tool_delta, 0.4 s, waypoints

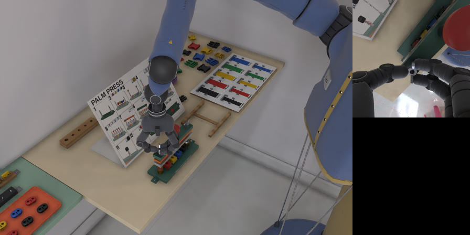R -64 1026 999, 0 100 0, 100 0 3, 7, tips 0 -17 158, 15 13 160, -15 12 160. Camera 1156, 0 65 76, 100 0 0

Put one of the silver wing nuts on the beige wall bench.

R495500478500500500493t500503498i500498499m500498499
